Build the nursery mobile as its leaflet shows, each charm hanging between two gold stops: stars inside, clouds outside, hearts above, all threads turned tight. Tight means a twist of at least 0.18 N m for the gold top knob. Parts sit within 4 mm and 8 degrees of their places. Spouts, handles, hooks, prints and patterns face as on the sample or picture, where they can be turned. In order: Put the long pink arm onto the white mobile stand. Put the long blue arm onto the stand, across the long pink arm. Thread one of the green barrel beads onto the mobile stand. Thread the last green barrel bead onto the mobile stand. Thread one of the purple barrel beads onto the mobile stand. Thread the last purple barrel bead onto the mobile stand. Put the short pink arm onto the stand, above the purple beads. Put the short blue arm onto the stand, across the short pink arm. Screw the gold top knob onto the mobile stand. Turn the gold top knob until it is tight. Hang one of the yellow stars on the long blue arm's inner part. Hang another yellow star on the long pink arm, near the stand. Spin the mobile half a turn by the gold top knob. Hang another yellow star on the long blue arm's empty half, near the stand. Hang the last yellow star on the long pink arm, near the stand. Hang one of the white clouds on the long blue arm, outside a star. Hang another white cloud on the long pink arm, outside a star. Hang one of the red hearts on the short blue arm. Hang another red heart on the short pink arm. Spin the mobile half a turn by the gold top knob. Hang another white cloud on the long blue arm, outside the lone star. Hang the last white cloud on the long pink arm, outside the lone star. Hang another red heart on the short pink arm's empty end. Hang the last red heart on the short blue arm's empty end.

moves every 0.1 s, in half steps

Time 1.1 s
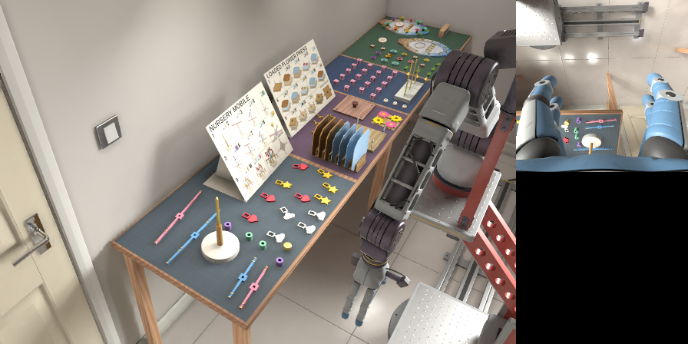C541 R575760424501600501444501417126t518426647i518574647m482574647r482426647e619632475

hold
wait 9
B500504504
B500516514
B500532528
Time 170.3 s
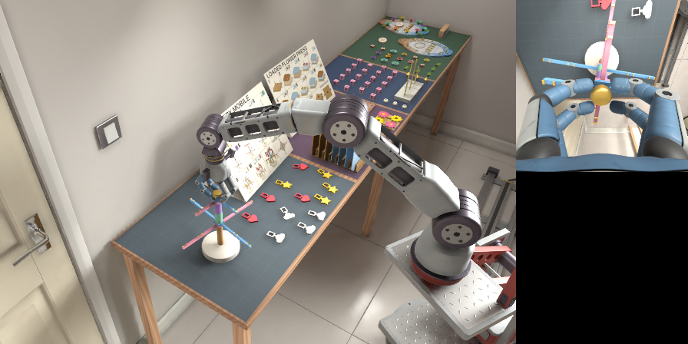C541 R473761517501600500583499444021t518482631i518519631m482518631r482481631e561673494

R500500500
hold
hold
Ri500499500m500499500
Rt500503500i500496500m500496500r500504500
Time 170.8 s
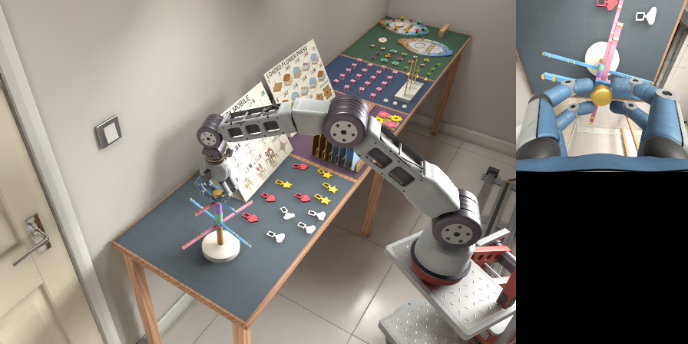C541 R473761517501600500588500453021t518482631i518519631m482518631r482481631e561673494

Rt500505500i500495500m500495500r500505500
Ri500495500m500495500r500505500
Rt500504500i500494500m500495500r500505500
Rt500503500i500495500m500495500r500505500
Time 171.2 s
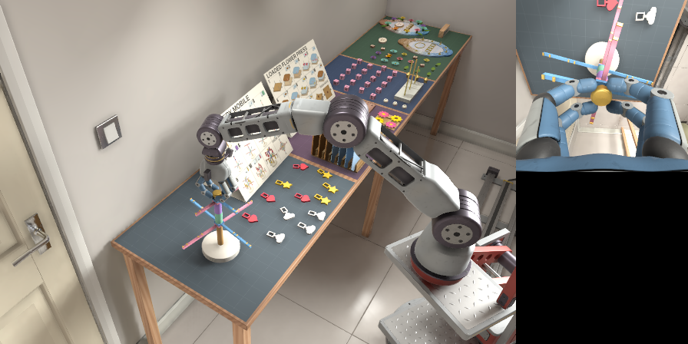C541 R473761517501600500588500453012t518486631i518514631m482513631r482486631e561673494

Rt500503500i500494500m500495500r500505500
Rt500504500i500494500m500495500r500505500
Rt500500498i500498498m500498498r500502498
Rt500502497i500495496m500495496r500505496
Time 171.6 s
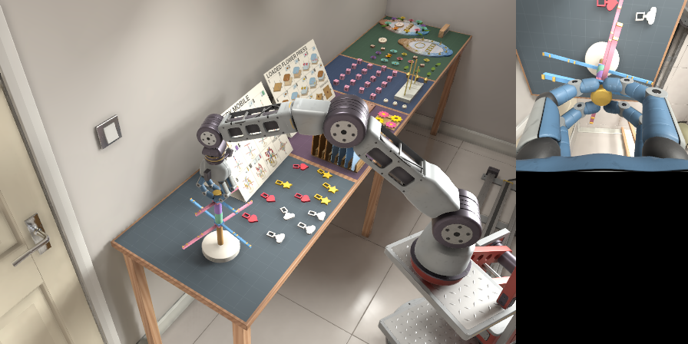C541 R473761517501600500588500453004t518489631i518509632m482509631r482490631e561673494

Rt500505496i500491494m500491494r500509494
R500500500500514500500i500491494r500510494
R500502500500536500500t500506497i500490495m500491495r500510495
R498506500500568500500t500506497i500490495m500490495r500510495
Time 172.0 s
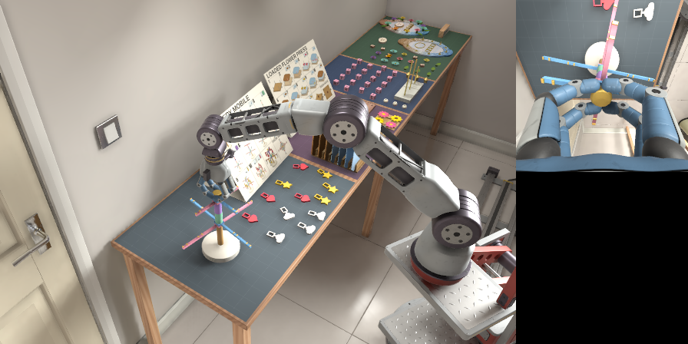C541 R473762517501600500585499447001t518490629i518507630m482507630r482492629e561673494

R498512500500596500500
R500514500500612500500
R500514500500618500500t500505498
R500514500500620500500
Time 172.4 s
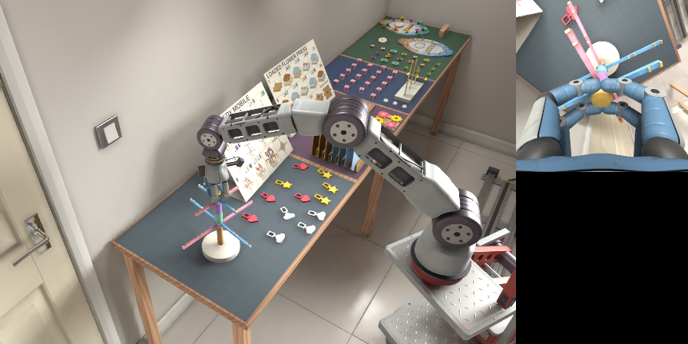C541 R473762517500600500534500406000t518492629i518506629m482506629r482493629e561673494

R500512500498620500500
R500512500498620500500
R500512500498620498500
R500512500500620498500
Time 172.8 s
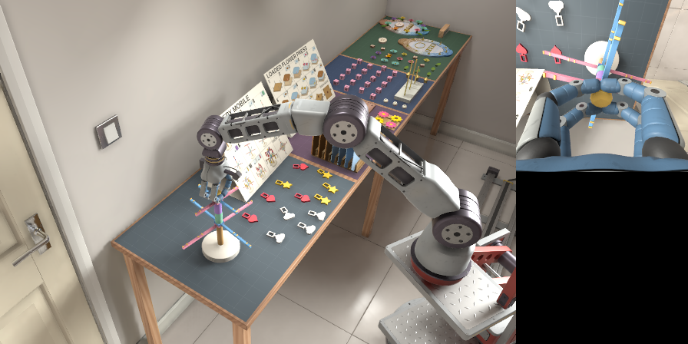C541 R473762517500600500445500417000t519492629i518506629m482506629r482493629e561673494

R500512500500620500500
R502512500500620500500
R502512500498620500500
R502512500498620500500
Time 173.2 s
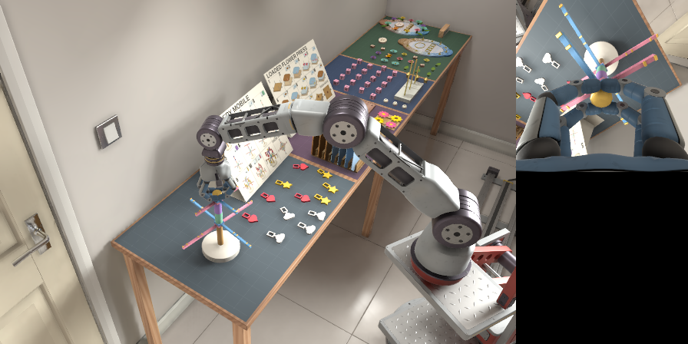C541 R473762518500600500401500485000t519492629i518506629m482506629r482493629e561673494

R502512500500620500500
R502512500500618498500
R502512498498618500500
R502512498498620500500
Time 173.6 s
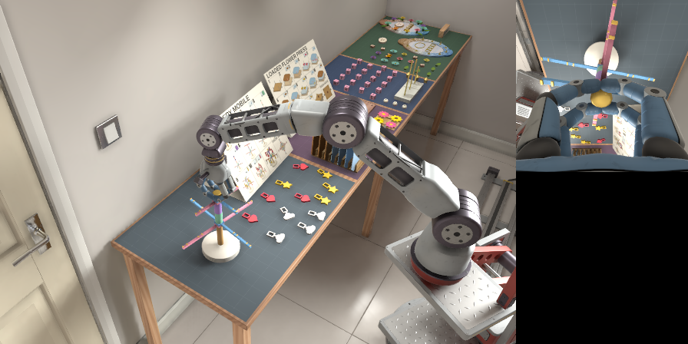C541 R473762518500600500422500562000t519492629i518506629m482506629r482493629e561673494

R502512498500620500500
R500514498500620498500
R500514498500620500500
R500512498500620500500
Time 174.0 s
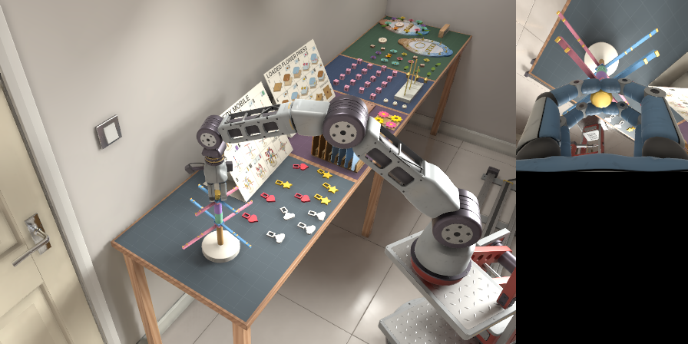C541 R473762518500600500494500600000t519492629i518506629m482506629r482493628e561673494

R500512498500620500500
R500512498498620500500
R500512498498620500500
R500512498500620500500
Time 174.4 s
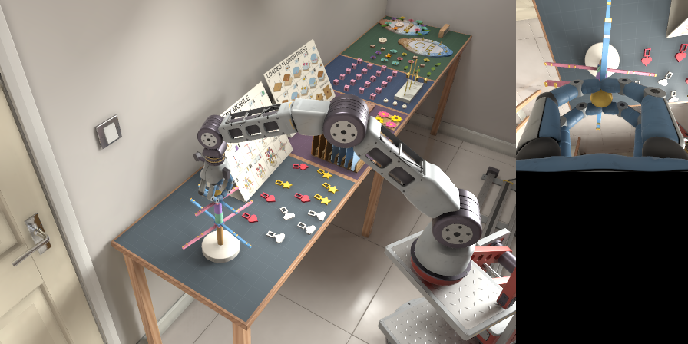C541 R473762518500600500569500572000t519492629i518506629m482506629r482493628e561673495

R500512498500620498500
R498512498500604498500
R498512498500582500500
R498512498500552500500
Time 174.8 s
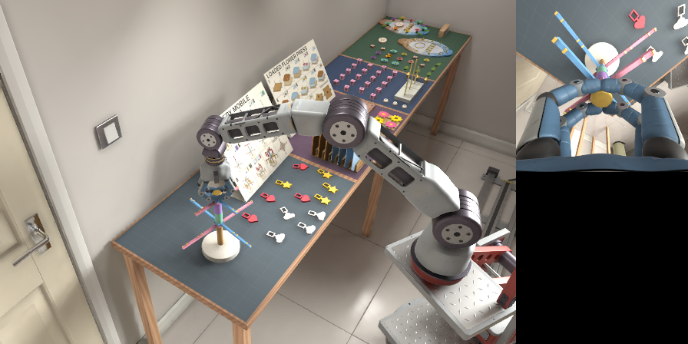C541 R473762518500600500600500509000t519492629i518506629m482506629r482494628e561673494

hold
R500512500500506498500
hold
hold
R500500500500500500500
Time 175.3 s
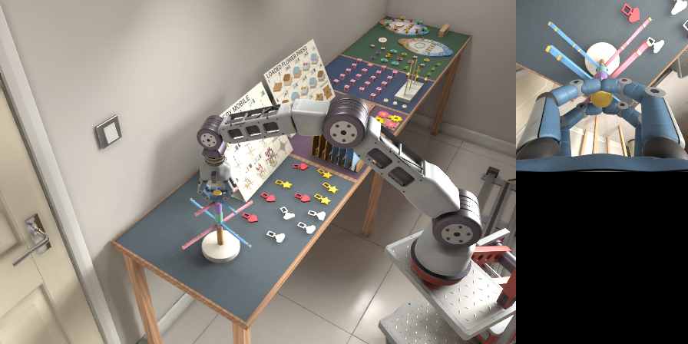C541 R473762518500600500600500498000t519492629i518506629m482506629r482494628e561673494

hold
hold
hold
R500500500
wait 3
Rt500506497i500491495m500490495r500509495
Rt500503498i500494496m500493496r500506496
Rt500497500i500503499m500502499r500498499
Rt500491501i500511501m500510501r500490501
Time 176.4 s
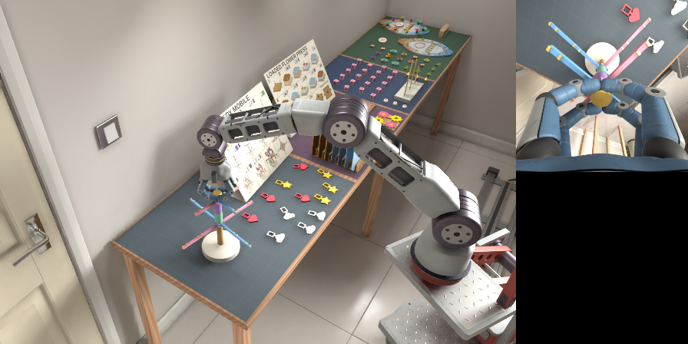C541 R473762518500600500600500498001t519490629i518507629m482507629r482492629e561673494

Rt500490501i500513501m500512501r500489501
Rt500491502i500513502m500513502r500488502
Rt500496501i500507501m500507501
Rt500499500i500502500m500502500r500498500
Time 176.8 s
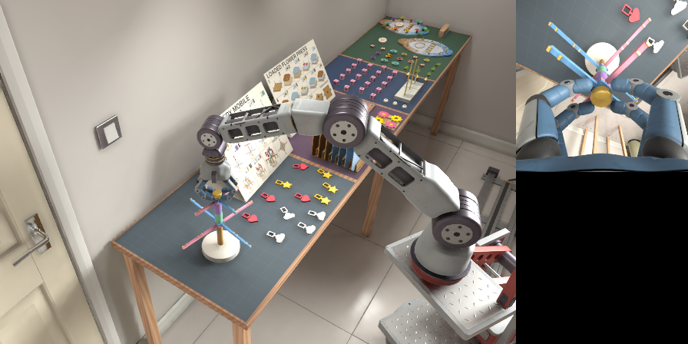C541 R473762518500600500600500498023t519480631i518520631m482520631r482480631e561673494

Rt500501500i500499500
R500502500500484500500m500499500r500501500
R498506500500462500500
R498502498500432498500
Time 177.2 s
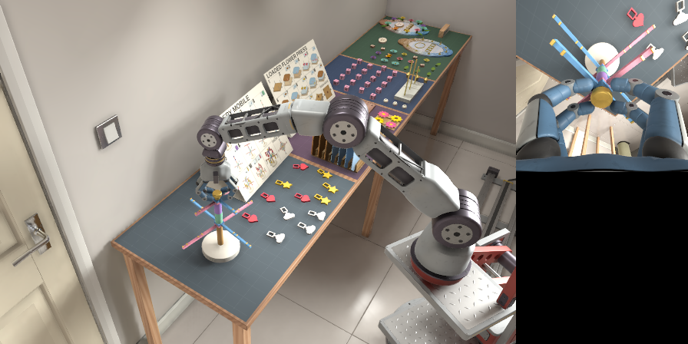C541 R473763518500600500599499515021t519481631i518519631m482519631r482481630e561673494

R500494498500408498500
R502490500500394500500
R500494502500388500500
R500498500500388500500
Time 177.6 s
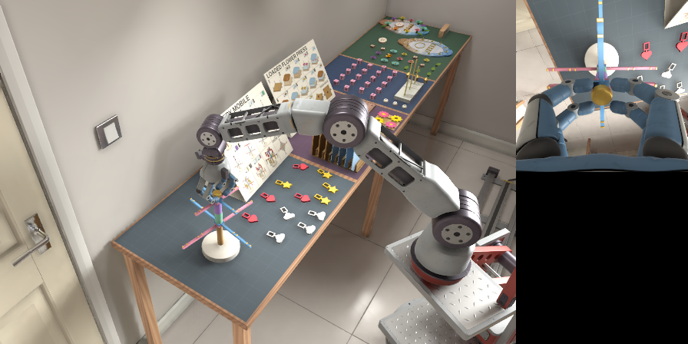C541 R473761518501600500563499578021t519481631i518519631m482519631r482481630e561673494

R500500498500388500500
R500498500500388500500
R500500500500386500500
R500502500500386500500
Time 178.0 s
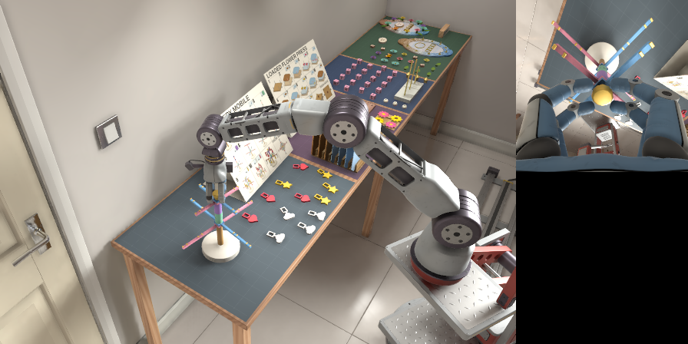C541 R473761517500600500490500599021t519481631i518519631m482519631r482481630e561673494

R500500500500388500500
R500500500500388498500
R500500500500388498500
R500502500500386500500
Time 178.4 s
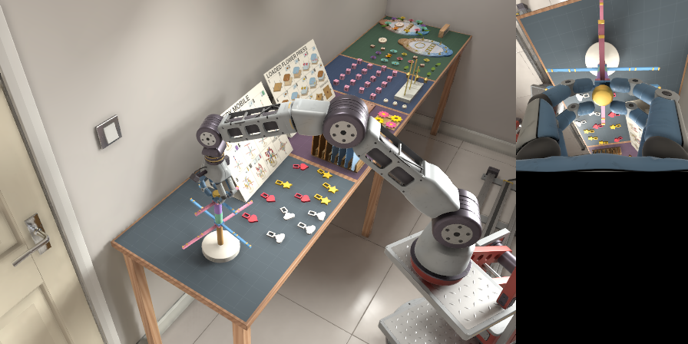C541 R473762517501600500423501563021t519481631i518519631m482519631r482481630e561673494

R500500500500386500500
R500498500500388500500
R500500500500388500500
R500500500500388500500
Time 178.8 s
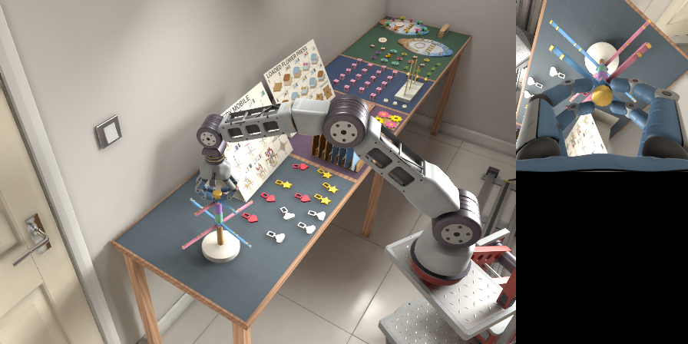C541 R473761517501600500401501490021t519481631i518519631m482519631r482481630e561673494

R500500500500388500500
R500500500500388500500
R500500500500386500500
R500500500502386500500
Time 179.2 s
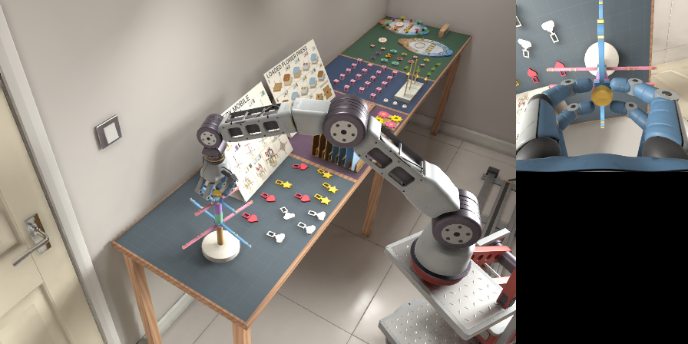C541 R473761517500600500437500422021t519481631i518519631m482519631r482481630e561673494

R500500500502388500500
R500500500500404500500
R500500500500426498500
R500500500500454498500
